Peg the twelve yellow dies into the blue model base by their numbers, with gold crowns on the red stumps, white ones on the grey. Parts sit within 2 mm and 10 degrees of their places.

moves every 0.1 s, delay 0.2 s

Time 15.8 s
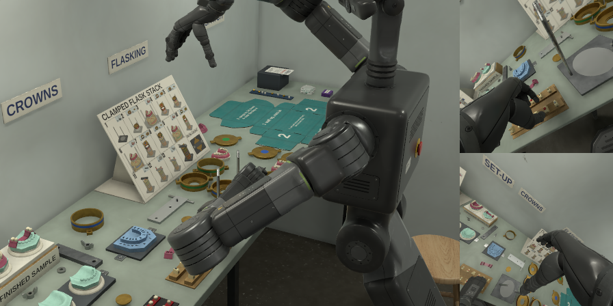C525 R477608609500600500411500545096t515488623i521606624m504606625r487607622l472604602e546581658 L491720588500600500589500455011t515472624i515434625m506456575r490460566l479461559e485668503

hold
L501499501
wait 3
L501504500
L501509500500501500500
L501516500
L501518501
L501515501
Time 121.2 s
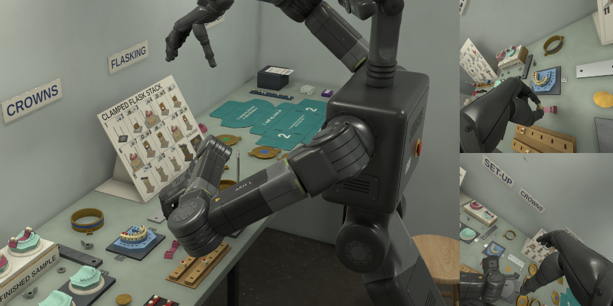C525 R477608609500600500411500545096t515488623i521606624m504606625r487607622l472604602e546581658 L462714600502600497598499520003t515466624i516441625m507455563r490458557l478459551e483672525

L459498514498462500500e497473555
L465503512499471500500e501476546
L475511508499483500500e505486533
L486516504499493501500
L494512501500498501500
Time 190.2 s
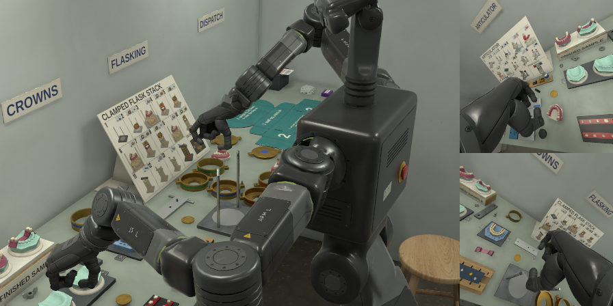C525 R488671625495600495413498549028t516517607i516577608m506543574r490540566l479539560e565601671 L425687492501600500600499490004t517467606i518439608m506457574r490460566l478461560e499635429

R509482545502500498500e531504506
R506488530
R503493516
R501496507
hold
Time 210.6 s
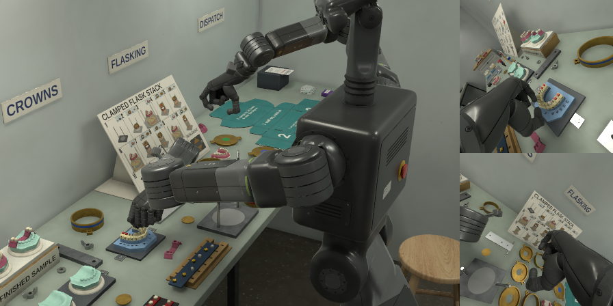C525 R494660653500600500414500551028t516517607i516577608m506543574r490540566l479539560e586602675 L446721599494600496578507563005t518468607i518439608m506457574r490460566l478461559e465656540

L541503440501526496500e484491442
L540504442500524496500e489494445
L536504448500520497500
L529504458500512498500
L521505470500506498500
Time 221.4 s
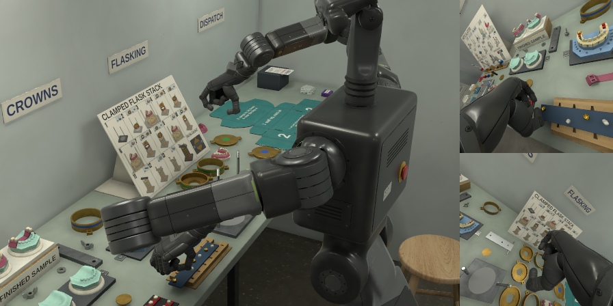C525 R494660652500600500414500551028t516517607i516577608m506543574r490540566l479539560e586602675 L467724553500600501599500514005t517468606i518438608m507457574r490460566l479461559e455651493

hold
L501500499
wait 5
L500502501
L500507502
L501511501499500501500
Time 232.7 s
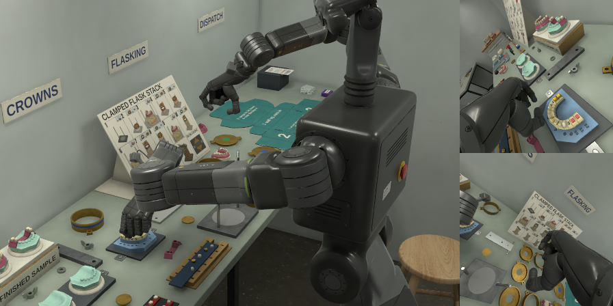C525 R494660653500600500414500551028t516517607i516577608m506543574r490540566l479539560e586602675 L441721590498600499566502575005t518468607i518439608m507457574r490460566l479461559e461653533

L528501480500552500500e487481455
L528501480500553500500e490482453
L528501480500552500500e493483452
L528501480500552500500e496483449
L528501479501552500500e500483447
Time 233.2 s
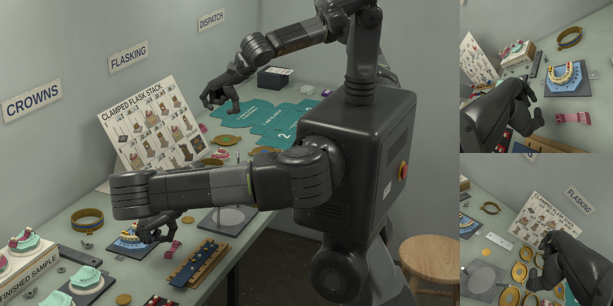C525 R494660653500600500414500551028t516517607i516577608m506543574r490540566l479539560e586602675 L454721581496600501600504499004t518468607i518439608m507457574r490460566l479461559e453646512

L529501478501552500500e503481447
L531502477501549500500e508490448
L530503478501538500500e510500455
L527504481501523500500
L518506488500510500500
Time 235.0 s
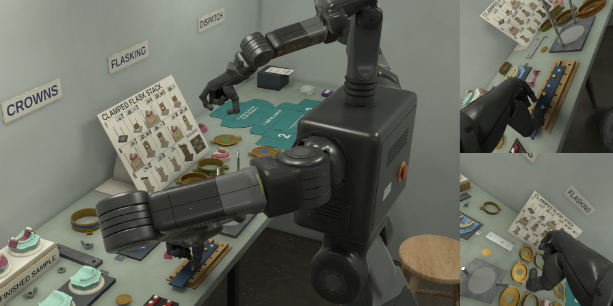C525 R494660652500600500414500551028t516517607i516577608m506543574r490540566l479539560e586602675 L476725566498600504546505411004t518468607i518439608m507457574r490460566l479461559e456641479

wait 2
L501503500500501500500
L502508501500503500500
L502512501500503501500
L502514500501502501500
L500511499
L501506499
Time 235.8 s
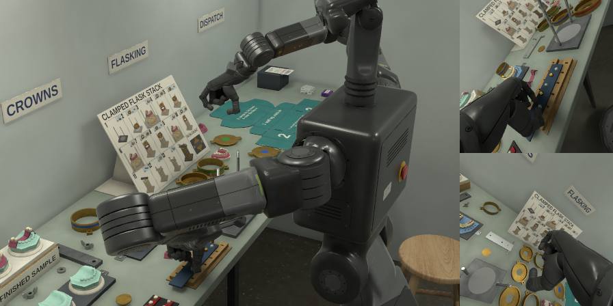C525 R494660652500600500414500551028t516517607i516577608m506543574r490540566l479539560e586602675 L476729566498600504544505410004t518468607i518439608m507457574r490460566l479461559e456643480

L500502500500500500500
L501500500
hold
hold
hold
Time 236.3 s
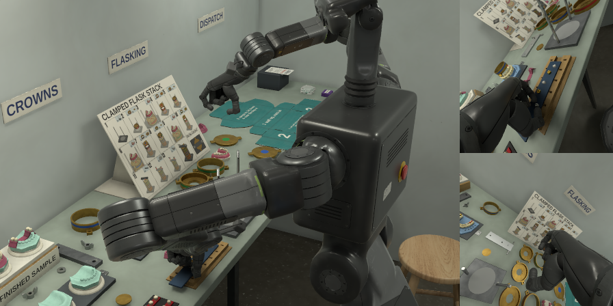C525 R494660652500600500414500551028t516517607i516577608m506543574r490540566l479539560e586602675 L476731566498600505543506410004t518468606i518439608m507457574r490460566l479461559e456645480

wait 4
L500499500t500497500i501503500
Lt500495500i501505500
hold
Li500505500
Lt500502500i500501500
Lt500502499i500501499m500500499r500500499l500500499
Lm500500498r500500498
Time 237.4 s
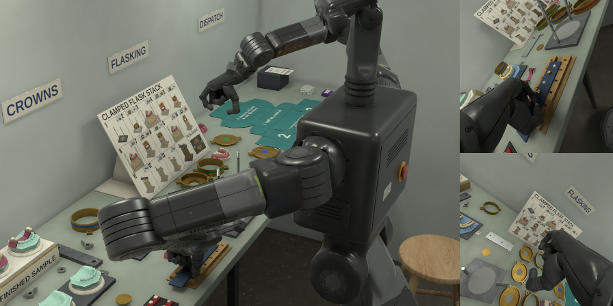C525 R494660652500600500414500551028t516517607i516577608m506543574r490540566l479539560e586602675 L476731566498600505543505410000t518464607i519443608m507457574r490460566l479461559e456645480

L501500499t500499499i500502499l500500498
L501501499m500500498r499500498
hold
Ll500500499
hold
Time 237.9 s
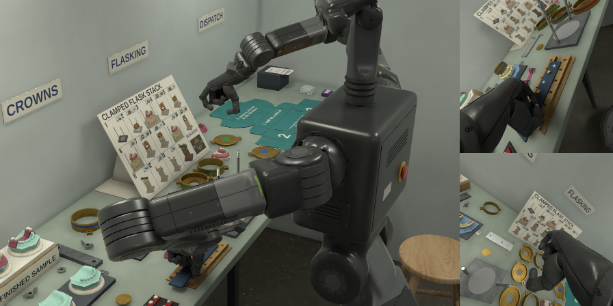C525 R494660652500600500414500551028t516517607i516577608m506543574r490540566l479539560e586602675 L476731566498600505543506410000t518465606i519445607m507457572r490460564l479461557e456645480

hold
L500499500t500499500
hold
L500497500
L500495500
L500490500
L499485501500498500500e501497495
L492477509500489500500
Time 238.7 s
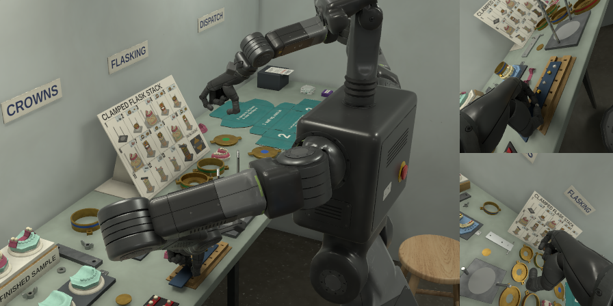C525 R494660652500600500414500551028t516517607i516577608m506543574r490540566l479539560e586602675 L476731566498600505543505410000t518465606i519445608m507457571r490460563l479461557e456645480

L484474518500477500500
L478479527500463500500
L475489530500453500500e493517557
L474496531500447501500e497522567
L473498531500446501500e502519570
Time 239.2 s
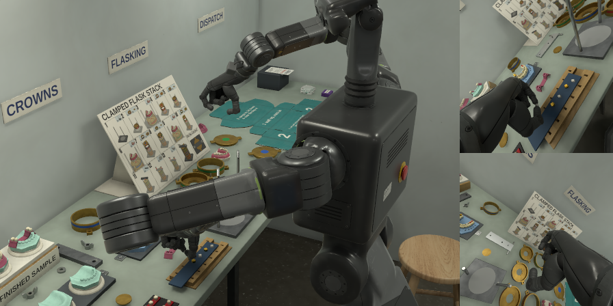C525 R494660652500600500414500551028t516517607i516577608m506543574r490540566l479539560e586602675 L470721572497600504566505425000t518465606i519445608m507457571r490460563l479461557e455645486

L474498532500445501500e507516571
L473498532500445501500e513516569
L474497531500446501500e519517565
L473498530500447501500e524516562
L476498527499454501500e525510555
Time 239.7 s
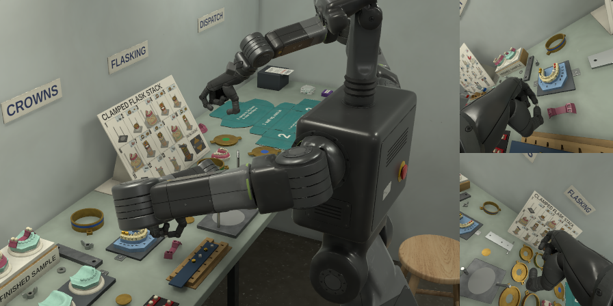C525 R494660653500600500414500551028t516517607i516577608m506543574r490540566l479539560e586602675 L457720588494600500600506505000t518465606i519445608m507457571r490460563l479461557e456654518

L477499525499461501500e527506552
L478499523500468501500e528501549
L478501522500476501500e530497545
L480504520500486501500
L486506512500494501500
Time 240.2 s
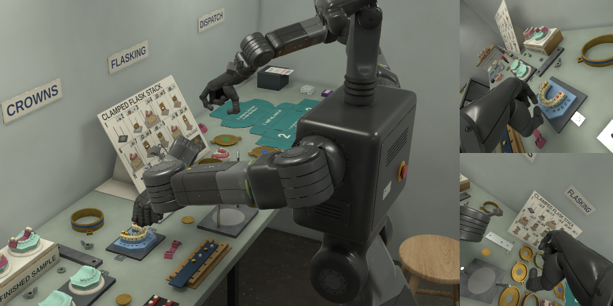C525 R494660653500600500414500551028t516517607i516577608m506543574r490540566l479539560e586602675 L445720602496600495570507572000t518465606i519445608m507457571r490460563l479461557e469658545

L493506504501498501500
hold
hold
hold
hold
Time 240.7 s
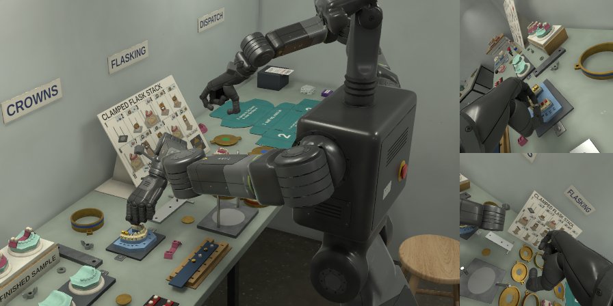C525 R494660653500600500414500551028t516517607i516577608m506543574r490540566l479539560e586602675 L440723608496600494559507580000t518465606i519445608m507457571r490460563l479461557e477658557

hold
hold
hold
hold
hold
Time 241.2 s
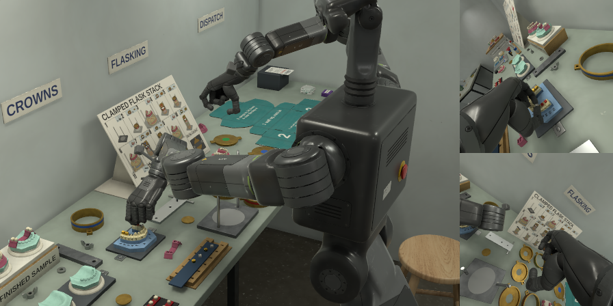C525 R494660653500600500414500551028t516517607i516577608m506543574r490540566l479539560e586602675 L440723608496600495559507580000t518465606i519445608m507457571r490460563l479461557e477658557

hold
L501499498
hold
L500499497
hold
L500499498
hold
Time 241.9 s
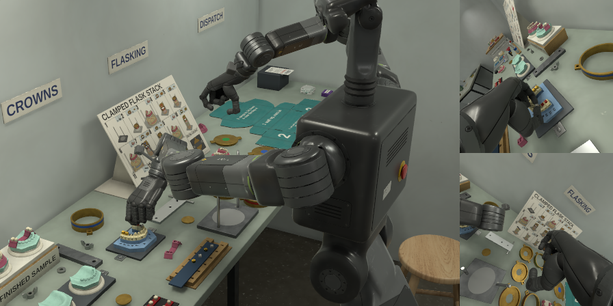C525 R494660653500600500414500551028t516517607i516577608m506543574r490540566l479539560e586602675 L440723607496600495559507580000t518465606i519445608m507457571r490460563l479461557e477658556

hold
L500500497
L500501496501500500500
L499502496
L500502498
L501502499
L501502499
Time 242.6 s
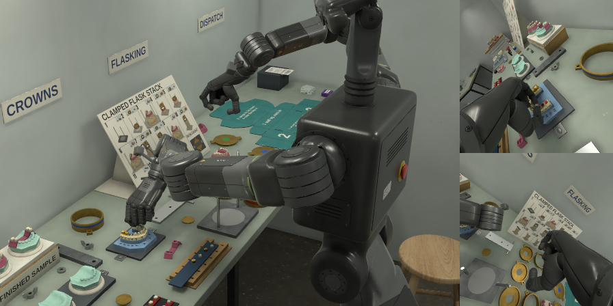C525 R494660653500600500414500551028t516517607i516577608m506543574r490540566l479539560e586602675 L440723607496600495559506580000t518465606i519445608m507457571r490460563l479461557e476658555

L500502498
L500502498
hold
L501501499
hold
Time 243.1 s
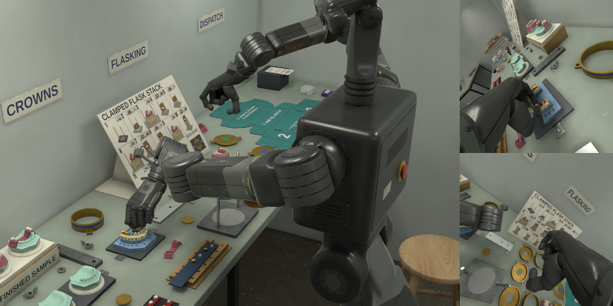C525 R494660653500600500414500551028t516517607i516577608m506543574r490540566l479539560e586602675 L440725607496600495559506580000t518465606i519445608m507457571r490460563l479461557e477659555

hold
L500499498
hold
hold
hold
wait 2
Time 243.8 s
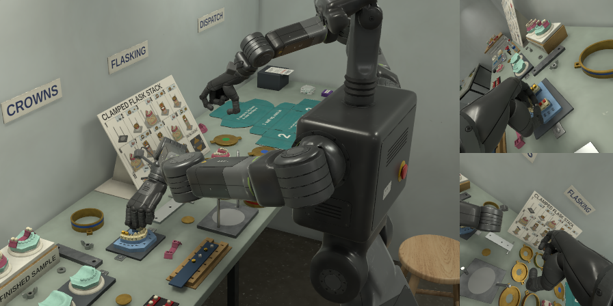C525 R494660653500600500414500551028t516517607i516577608m506543574r490540566l479539560e586602675 L440725607496600495559506580000t518465606i519445608m507457571r490460563l479461557e477659556

hold
L500496499
L501493499
L501492499
L501494498
hold
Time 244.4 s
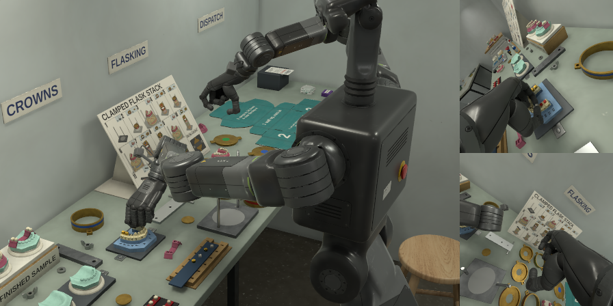C525 R494660653500600500414500551028t516517607i516577608m506543574r490540566l479539560e586602675 L440724607496600495559506580000t518465606i519445608m507457571r490460563l479461557e477659556

hold
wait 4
L501500499
L501501499499500500500
L501501499
L500501499
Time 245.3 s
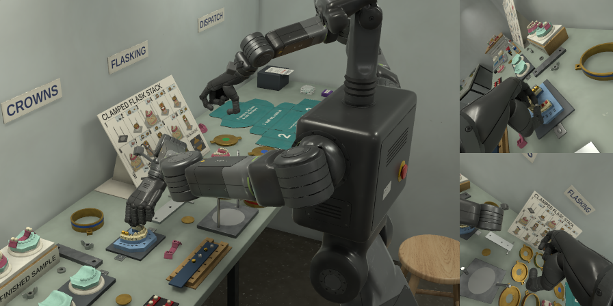C525 R494660653500600500414500551028t516517607i516577608m506543574r490540566l479539560e586602675 L440723607496600495559506580000t518465606i519445608m507457571r490460563l479461557e476658555

L500501499
L500502498
L501502498
L500502498
hold
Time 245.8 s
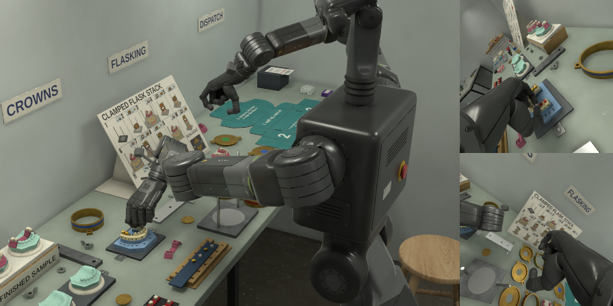C525 R494660653500600500414500551028t516517607i516577608m506543574r490540566l479539560e586602675 L440724607496600494559507580000t518465606i519445608m507457571r490460563l479461557e478659556

L500500499
L501500499
hold
hold
hold
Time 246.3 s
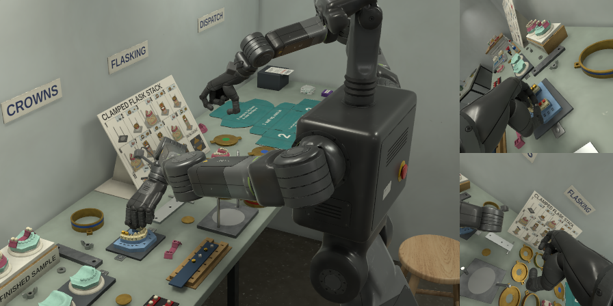C525 R494660653500600500414500551028t516517607i516577608m506543574r490540566l479539560e586602675 L440725607496600494559507580000t518465606i519445608m507457571r490460563l479461557e478659557

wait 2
Lt500501500i500499500
Lt500502500i500498500
Lt500503501i500497500
Lt500503501
Lt500503501i499498500
Lt500503500
Li500499500
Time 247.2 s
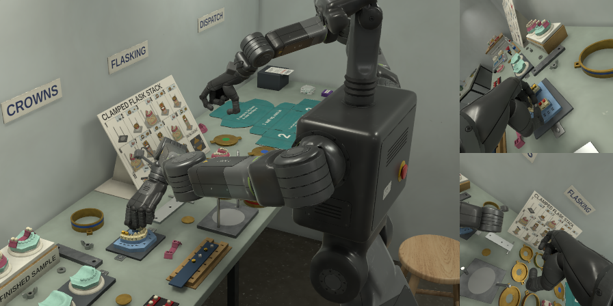C525 R494660653500600500414500551028t516517607i516577608m506543574r490540566l479539560e586602675 L440726607496600494559507580002t518467606i519442608m507457571r490460563l479461557e478659557

Lt500499500i500498500m500500502r500500502l500500501
Li500498500l500500502
hold
Lm499500502r500500502
Ll501500501
L500498498i500499500
L500493498
L501486498500501500500
L505480496501509500500
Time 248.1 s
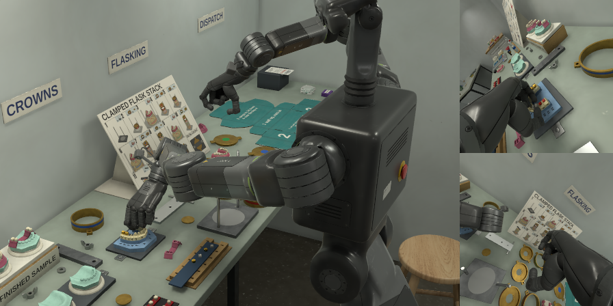C525 R494660653500600500414500551028t516517607i516577608m506543574r490540566l479539560e586602675 L440726607496600494559507580004t518468606i518439608m506457574r490460566l479461559e478659557

L508476492501519499500e471490470
L511478488500529499500e467488460
L514484485500537499500e469489456
L517492484500544499500e471489451
L518495484501548499500e474488449
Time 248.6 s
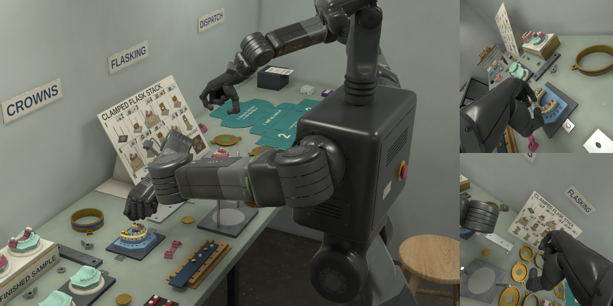C525 R494660653500600500414500551028t516517607i516577608m506543574r490540566l479539560e586602675 L442717605495600496575506566005t518468606i518439608m506457574r490460566l479461559e468655546

L518498485500549499500e478486449
L518499485500551498500e482485449
L517499485500551498500e486485448
L517498485500551498500e489483447
L517499485500551499500e493484449
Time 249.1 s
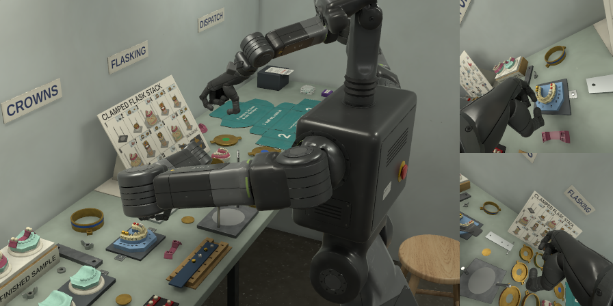C525 R494660653500600500414500551028t516517607i516577608m506543574r490540566l479539560e586602675 L450715598495600500600505492005t518468606i518439608m506457574r490460566l479461559e456649522

L517499486500550499500e496482453
L516499486500550499500
L516499486499550498500
L515499487499548499500e500471482
L512498490500539499500e499466494
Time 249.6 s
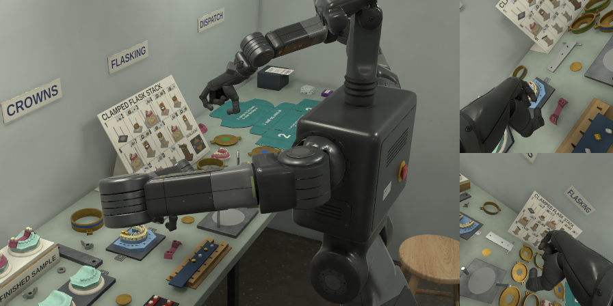C525 R494660653500600500414500551028t516517607i516577608m506543574r490540566l479539560e586602675 L458715591498600502559503419005t518468606i518438608m506457574r490460566l479461559e452641498

L509499492500531499500
L509500493499527499500
L507498493499525500500e501465518
L506498494500522501500e501482509
L505499495500519500500e500508495
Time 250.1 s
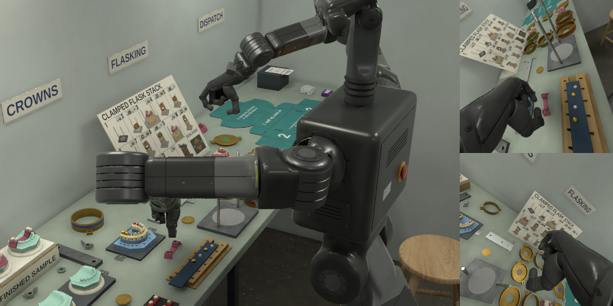C525 R494660653500600500414500551028t516517607i516577608m506543574r490540566l479539560e586602675 L465715586500600501498501400005t518468606i518438608m506457574r490460566l479461559e452626496

L508500494500519500500e499527486
Re499500500 L508498494500520499500e499533482
L509497492500523500500e501535484
L514501487499533500500
L519503483499540501500
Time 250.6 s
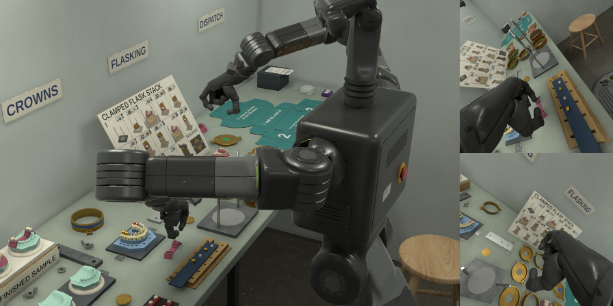C525 R494660653500600500414500551028t516517607i516577608m506543574r490540566l479539560e586602675 L467715583500600501465501406005t518468606i518438608m506457574r490460566l479461559e452628494

L523507481500535500500
L522512483500522500500
L514520489500510500500
L505523495
L500518499e500509505
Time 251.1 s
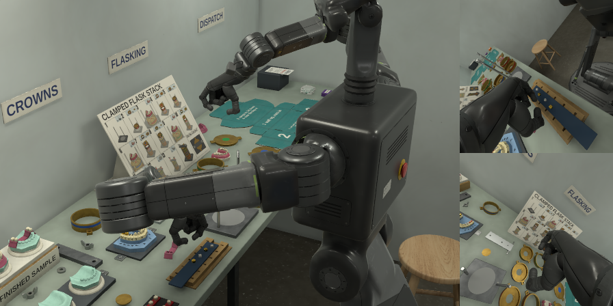C525 R494660653500600500414500551028t516517607i516577608m506543574r490540566l479539560e586601675 L476717576500600500423500436005t518468606i518438608m506457574r490460566l479461559e453640492

L500509500e499502504
hold
L501499500
hold
hold
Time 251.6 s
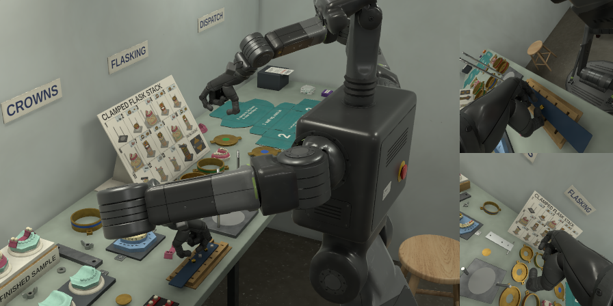C525 R493660653500600500414500551028t516517607i516577608m506543574r490540566l479539560e586602675 L477725575500600500421500438005t518468606i518438608m506457574r490460566l479461559e453643493

hold
hold
hold
hold
L501499500
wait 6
L501503499500499500500
L501507499500498500500
L501512499500498500500
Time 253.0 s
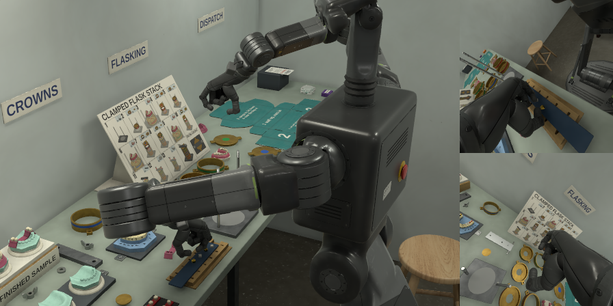C525 R494660653500600500414500551028t516517607i516577608m506543574r490540566l479539560e586602675 L477725575500600500422500438005t518468606i518438608m506457574r490460566l479461559e453643494

L500513500
L500511500
L501507500
hold
hold
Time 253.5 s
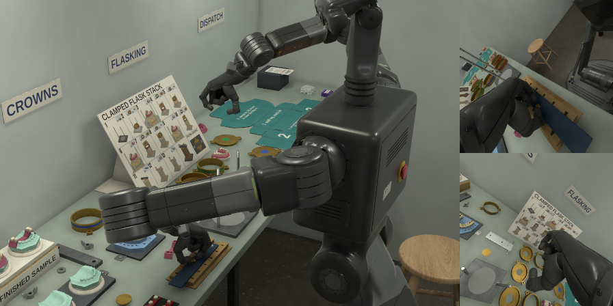C525 R494660653500600500414500551028t516517607i516577608m506543574r490540566l479539560e586602675 L477730575500600500423500436005t518468606i518438608m506457574r490460566l479461559e454647494

hold
Lt500495500i500505500
hold
Li500505500
Li501505500
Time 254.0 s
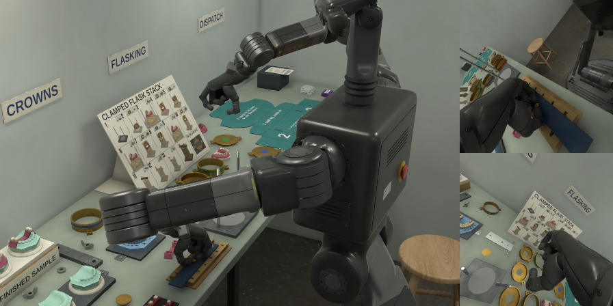C525 R494660653500600500414500551028t516517607i516577608m506543574r490540566l479539560e586602675 L477731576500600500423500436004t518467606i518439608m506457574r490460566l479461559e454647495

Lt500503500i500501500
Lt500502499i500502498m500499498r500500498l500500499
Lt500499499i500502499m500500497r500500497l500500498
Li500502499l500500497
Lm500500497r500499498
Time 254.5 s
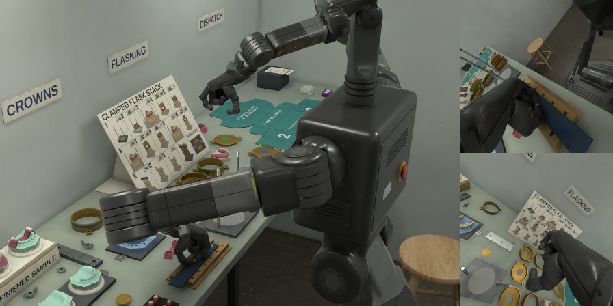C525 R494660653500600500414500551028t516517607i516577608m506543574r490540566l479539560e586602675 L477731576500600500423500436000t517465606i519444608m506457574r490460566l479461559e454647494

Li500502499r500499498
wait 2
L500497499
L500495499
L500489499
L499485501500499500500
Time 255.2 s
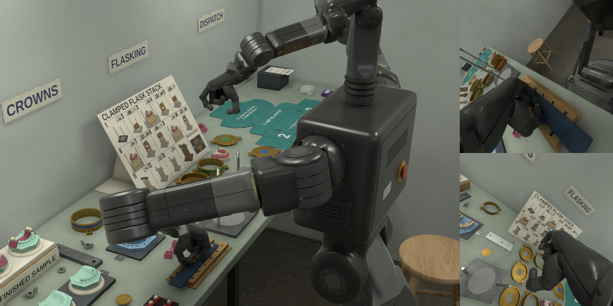C525 R494660653500600500414500551028t516517607i516577608m506543574r490540566l479539560e586602675 L477731575500600500423500436000t517465606i519444608m506456569r490459562l478461556e454647494

L490478509501497500500
L478475519501495500500e497488510
L463480531500490500500e497492521
L453489540500486500500e498500530
L447496545501484499500e500507536
